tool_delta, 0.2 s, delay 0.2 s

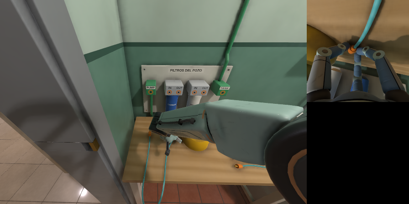R 108 506 376, 32 86 40, -78 -1 63, 15, tips 0 -30 148, 5 2 144, -9 5 147. Base. Camera 523, 0 57 82, 100 0 0

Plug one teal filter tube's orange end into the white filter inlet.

R500500501500500500485t500514494i498497498m501500500 B500500500
